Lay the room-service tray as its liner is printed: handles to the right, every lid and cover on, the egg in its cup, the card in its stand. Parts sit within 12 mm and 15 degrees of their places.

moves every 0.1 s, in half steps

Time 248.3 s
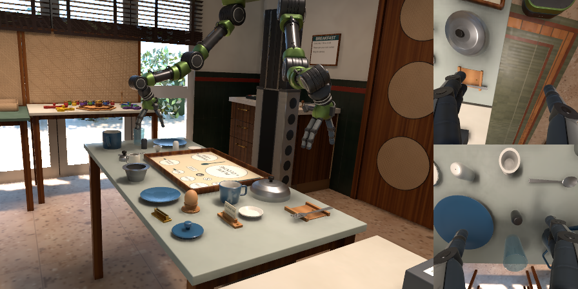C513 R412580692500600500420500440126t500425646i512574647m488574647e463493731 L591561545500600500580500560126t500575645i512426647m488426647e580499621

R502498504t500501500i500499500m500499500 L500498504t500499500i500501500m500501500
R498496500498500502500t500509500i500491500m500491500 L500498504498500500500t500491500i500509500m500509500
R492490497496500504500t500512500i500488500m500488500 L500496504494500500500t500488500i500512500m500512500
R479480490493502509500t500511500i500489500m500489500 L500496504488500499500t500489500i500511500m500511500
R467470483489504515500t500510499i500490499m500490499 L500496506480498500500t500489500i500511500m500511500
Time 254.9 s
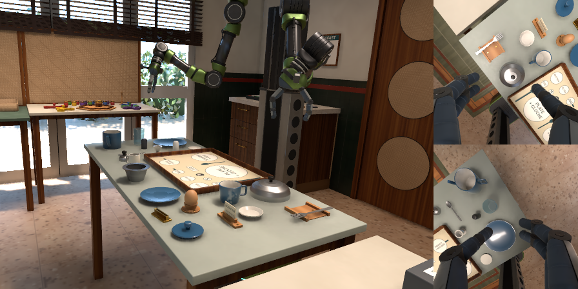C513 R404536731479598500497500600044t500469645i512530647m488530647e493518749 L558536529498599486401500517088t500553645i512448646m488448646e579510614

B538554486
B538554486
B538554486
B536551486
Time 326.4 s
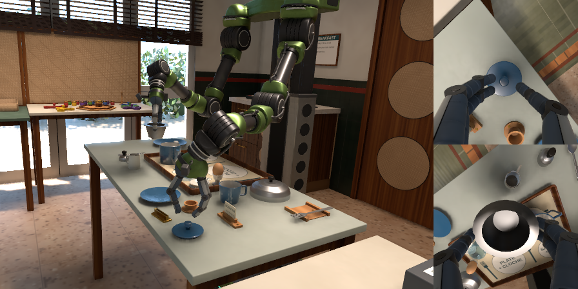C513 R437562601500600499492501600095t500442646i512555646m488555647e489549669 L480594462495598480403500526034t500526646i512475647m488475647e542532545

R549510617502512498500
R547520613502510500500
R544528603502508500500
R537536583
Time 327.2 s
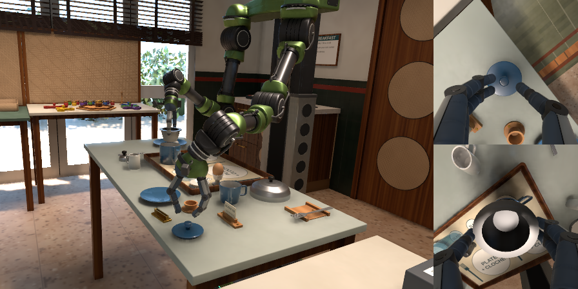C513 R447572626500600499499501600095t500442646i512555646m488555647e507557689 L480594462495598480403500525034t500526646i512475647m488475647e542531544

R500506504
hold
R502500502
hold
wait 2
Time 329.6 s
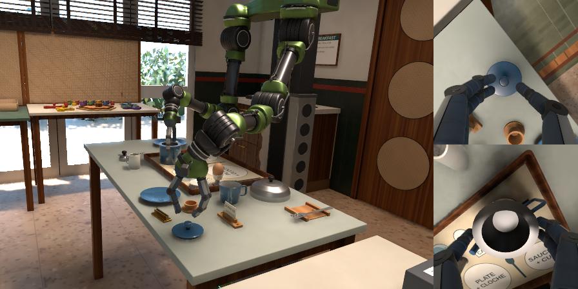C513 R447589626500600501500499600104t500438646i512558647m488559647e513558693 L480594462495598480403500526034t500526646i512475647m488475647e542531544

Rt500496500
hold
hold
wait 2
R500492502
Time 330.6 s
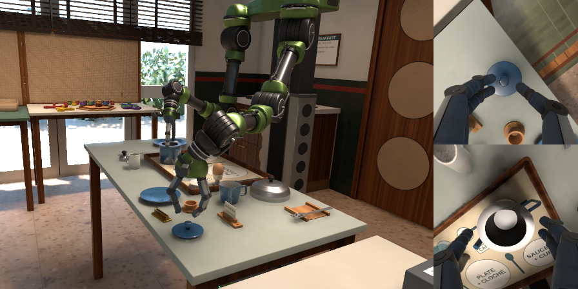C513 R446583626499600501499499600112t500434646i512564647m488564647e511558692 L480594462495598480403500526034t500526646i512475647m488475647e542531544

R440474509500492500500t500504500i500496500m500497500
R413482511500486500500t500512500i500488500m500489500
R393488512498480498500i500488500m500489500
R381492513498474500500t500511500i500488500m500489500
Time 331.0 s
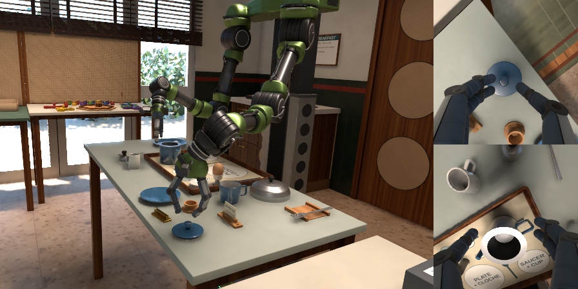C513 R430581627500600500490500599092t500445646i512554647m488554647e500556686 L480594462495598480403500525034t500526646i512475647m488475647e542531544

R379496513498470500500t500511500i500488500m500489500
R379500513500468500500t500512500i500488500m500489500
R381506513500470500500t500512500i500488500m500489500
R387516513500474500500t500512500i500488500m500488500
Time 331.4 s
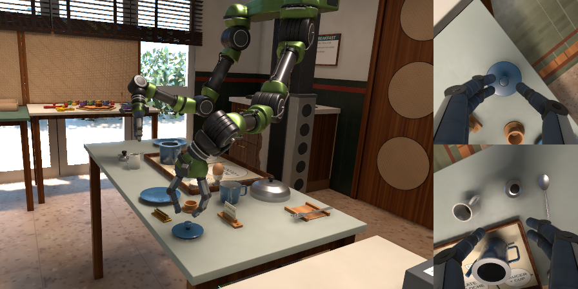C513 R408581629501600500471500596067t500458646i512541647m488542647e481549681 L480594462495598480403500526034t500526646i512475647m488475647e542532544

R397526512500478502500t500512500i500488500m500488500
R421536510498484502500t500512500i500488500m500488500
R446540506498488502500t500504500i500498500m500497500
R472536506t500505499i500496499m500496499
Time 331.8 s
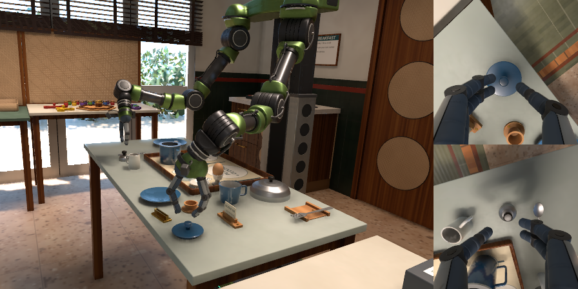C513 R394588630501600500462501592045t500469646i512531647m488532647e468542678 L480594462495598480403500526034t500526646i512475647m488475647e542532545

R488526503t500504500i500496500m500496500
R496514502t500503500i500497500m500497500
Rt500505499i500496499m500496499
Rt500501500i500499500m500499500
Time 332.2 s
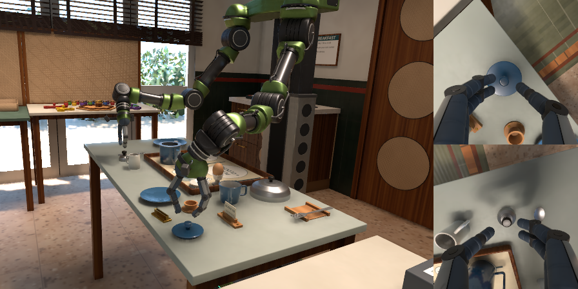C513 R393591630500600500461500592037t500473645i512527646m488528646e467541678 L480594462495598480403500525034t500526646i512475647m488475647e542532545

R502500502500498500500t500504499i500497499m500497499
Rt500500501i500499501m500498501
R502498502t500502500i500499500m500498500
Rt500499501i500500501
Rt500499500
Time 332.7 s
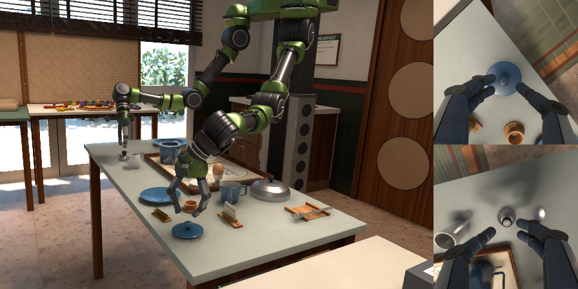C513 R393591630500600500461500592035t500474646i512526647m488526646e467541678 L480594462495598480403500526034t500526646i512475647m488475647e542532545

hold
R502502502
R502508502
R504518502
R504530502
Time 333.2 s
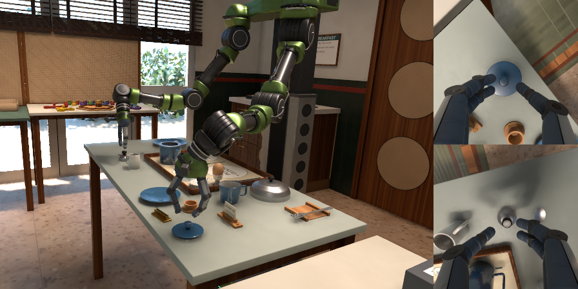C513 R393591630500600500461500592035t500473645i512526647m488526646e467541678 L480594462495598480403500526034t500526646i512475647m488475647e542532545

R504538502
R502536502
R502528502
R502518502
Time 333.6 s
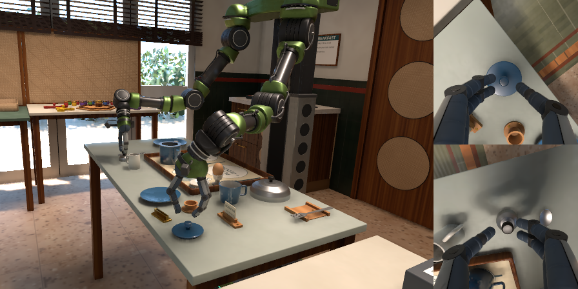C513 R394598630500600500461500592035t500473645i512526647m488526646e467541678 L480594462495598480403500526034t500526646i512475647m488475647e542532545

R502512502
hold
hold
R500498502
Rt500505500i500494500m500496500
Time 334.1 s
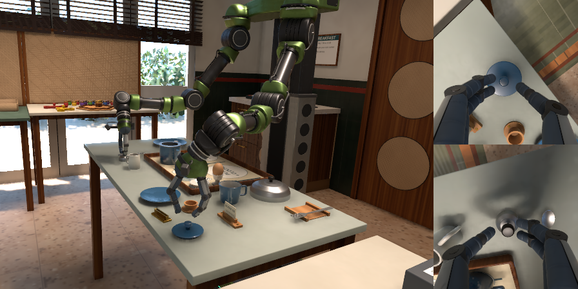C513 R394600630500600500461500592035t500473645i512526647m488526646e468541678 L480594462495598480403500526034t500526646i512475647m488475647e542532545

hold
Rt500505500m500496500
Rt500505500i500494500m500496500
Rt500505500i500494500m500496500
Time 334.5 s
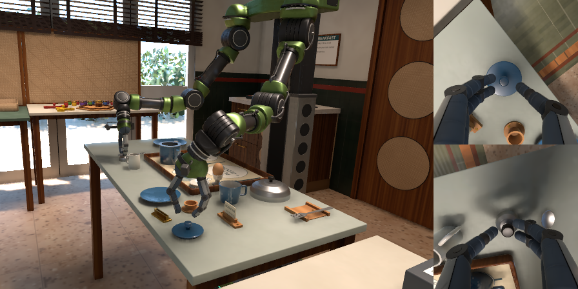C513 R394600630500600500461500592025t500479645i512520647m488522646e467541678 L480594462495598480403500526034t500526646i512475647m488475647e542532545

Rt500505500i500494500m500496500
Rt500505500i500494500m500496500
Rt500505500i500494499m500496500
Rt500501500i500499499m500496500
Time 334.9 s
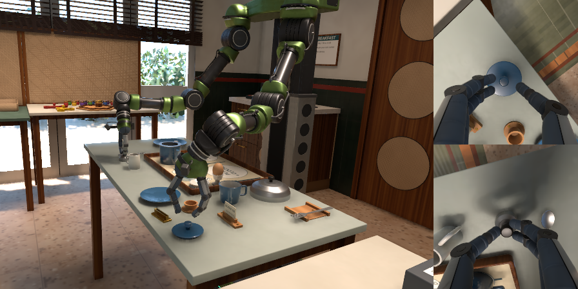C513 R394600630500600500461500592015t500484646i512514647m488517646e467541678 L480594462495598480403500526034t500526646i512475647m488475647e542532545

Rm500496500
Rt500499499m500495500
Rt500504499i500496499m500499500
Rt500508498i500494499m500498499
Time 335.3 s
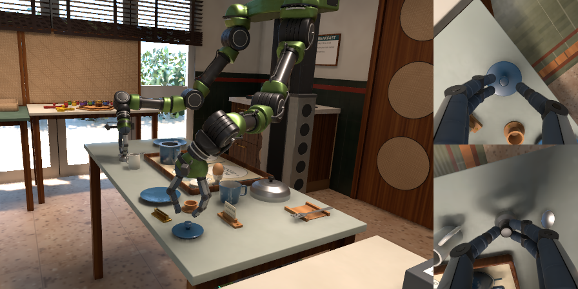C513 R394600630500600500461500592014t500483646i512514646m488514647e467541678 L480594462495598480403500526034t500526646i512475647m488475647e542532545

Rt500507498i500496499m500500499
Rm500499499
Rt500504499m500498499
hold
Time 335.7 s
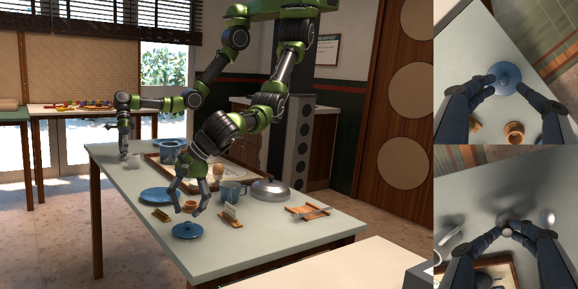C513 R394600630500600500461500592013t500485645i512514647m488516646e467541678 L480594462495598480403500526034t500526646i512475647m488475647e542532545

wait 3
R502500502
hold
hold
R502490502
R502478500
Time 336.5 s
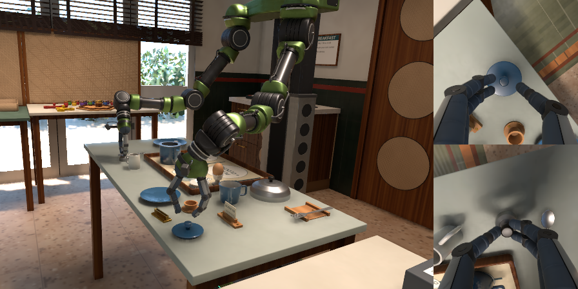C513 R394600630500600500461500592013t500485646i512514647m488516646e468541678 L480594462495598480403500526034t500526646i512475647m488475647e542532545

R502456494500498500500
R503438482500494500500
R507420457500490500500
R513416433500488500500
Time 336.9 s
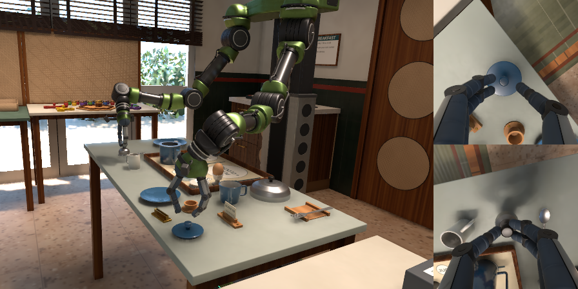C513 R394588625500600500457500590013t500485646i512514647m488516646e467540676 L480594462495598480403500525034t500526646i512475647m488475647e542532545

R519420408500486500500
R524432394500484500500
R529446385500482500500
R535458383500480500500
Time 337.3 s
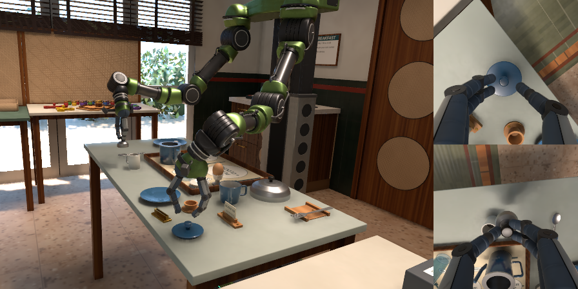C513 R398577606500600500448500586013t500485646i512514647m488516646e464534667 L480594462495598480403500525034t500526646i512475647m488475647e542532545

R543466382500478500500
R549472384500476500500
R557478387498474500500
R564482389498472500500
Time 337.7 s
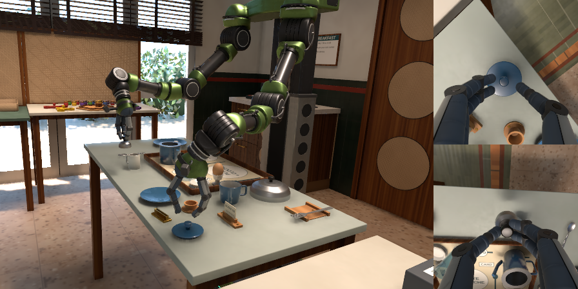C513 R407573585500600500436500577013t500485646i512514647m488516646e463527654 L480594462495598480403500526034t500526646i512475647m488475647e542532545

R574486394498470500500
R583490401498470500500
R593494410500468500500
R600496418500468500500
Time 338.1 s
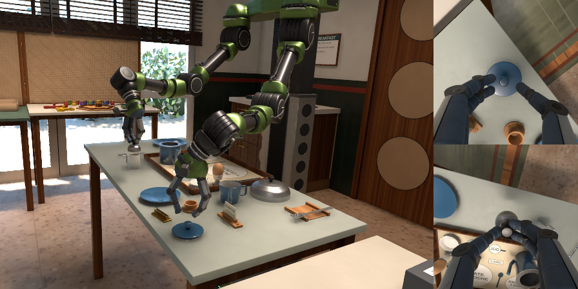C513 R422571567500600501422499563013t500485646i512514647m488516646e467521643 L480594462495598480403500525034t500526646i512475647m488475647e542532545

R609500427500470500500
R614502439498470498500
R621508450498472498500
R623510460498474500500
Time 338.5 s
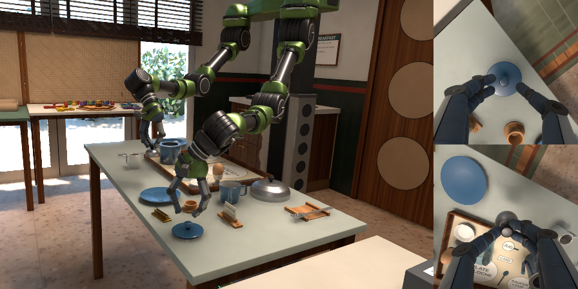C513 R442572556500600500412500548013t500485646i512514647m488516646e475520636 L480594462495598480403500526034t500526646i512475647m488475647e542532545

R626514470500476500500
R629518478500478500500
R627524488500480498500
R626532496500482498500
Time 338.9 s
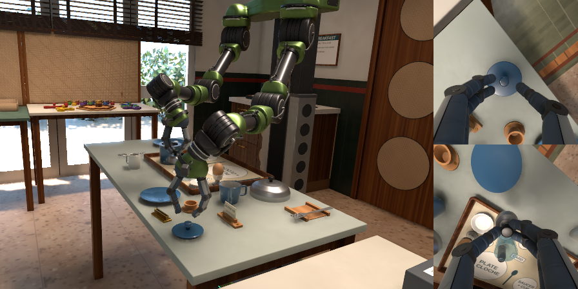C513 R465576551500600500407500536013t500485646i512514647m488516646e486526635 L480594462495598480403500526034t500526646i512475647m488475647e542532545

R619542503500484500500
R609552506500486500500
R585558507500488500500i500495498
R557558506
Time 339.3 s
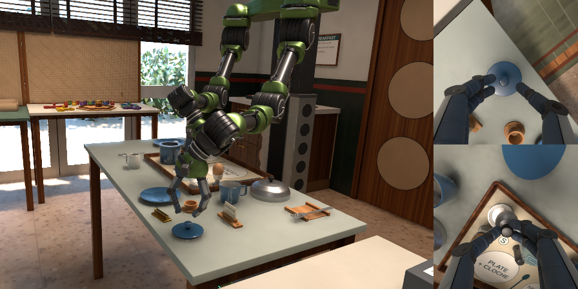C513 R483585552499600500404499528013t500485646i512514647m488516646e496533638 L480594462495598480403500525034t500526646i512475647m488475647e542532545

R531546506498496498500
R514530503498496498500
R504516504
hold
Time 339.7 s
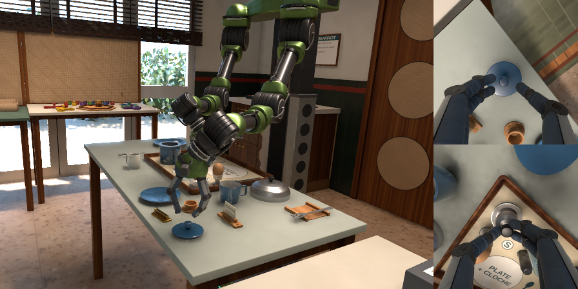C513 R485591552500600500403500526013t500485646i512514646m488516646e498534638 L480594462495598480403500526034t500526646i512475647m488475647e542532545

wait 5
R500498504
hold
hold
R500502504
R500508504
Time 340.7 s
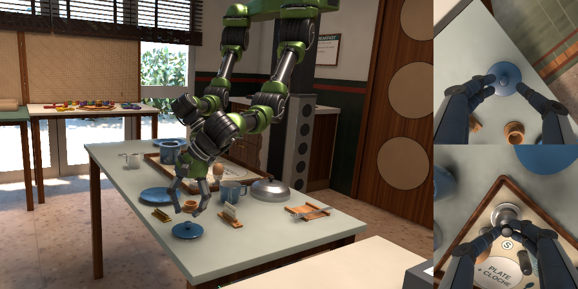C513 R485592552500600500403500526013t500485646i512514646m488516646e497534639 L480594462495598480403500526034t500526646i512475647m488475647e542532545

R500516504
R500520504
R500520504
R500516502
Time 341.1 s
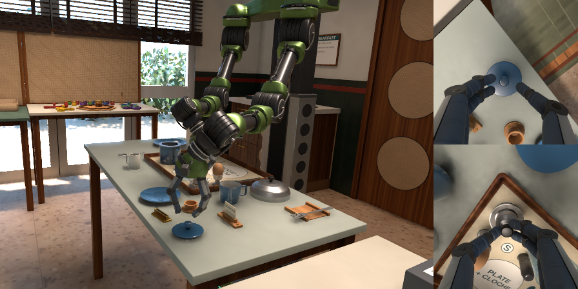C513 R485595552500600500403500526013t500485646i512514646m488516646e497534639 L480594462495598480403500526034t500526646i512475647m488475647e542532545

R500510502
R500506502t500503499i500496499
Rt500501500i500499500m500499500
Rt500499500i500501500m500501500
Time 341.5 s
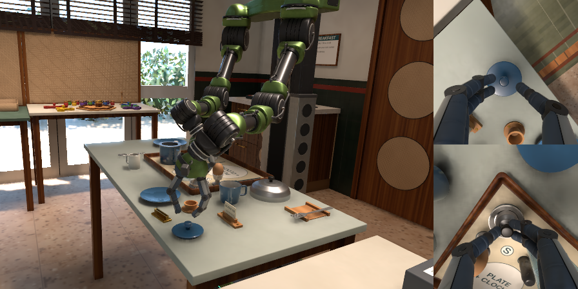C513 R485597552500600500403500526013t500484646i512514647m488516646e497534638 L480594462495598480403500526034t500526646i512475647m488475647e542532545

Rt500498500i500502500m500502500
Rt500496500i500503500m500504500
Rt500495500i500505500m500505500
Rt500493500i500507500m500506500
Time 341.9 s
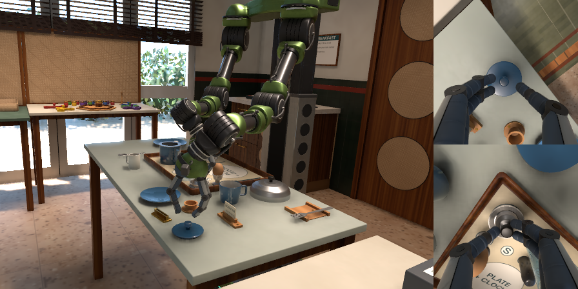C513 R485597552500600500403500526020t500481646i512517647m488519647e497534638 L480594462495598480403500526034t500526646i512475647m488475647e542532545

R502498504m500504500
hold
hold
hold
hold
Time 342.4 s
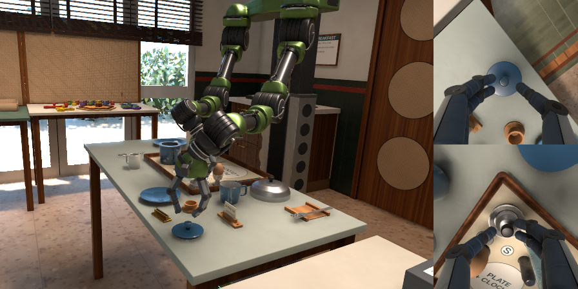C513 R485597552500600500403500526030t500476646i512523647m488523647e497534638 L480594462495598480403500526034t500526646i512475647m488475647e542532545

R500488502 L502502504
R500476504 L502510506
R498454506498502502500 L502522506498500500500
R495434510494504502500 L502532506
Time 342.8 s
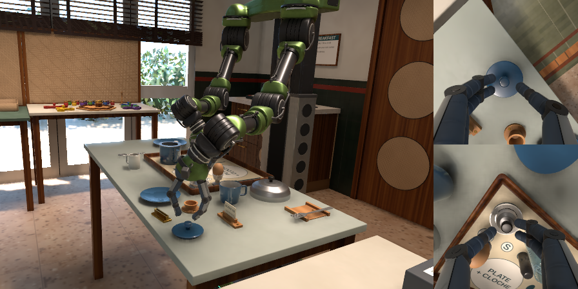C513 R485592552500600499403500526030t500476646i512523647m488523647e498535639 L480596462495598480403500526034t500526646i512475647m488475647e542532545

R480414528490506503500 L500534504
R464404547488508503500 L500532504
R445412568486510503500 L500522504
R432426582486512505500 L502512504t500495500i500505500m500505500
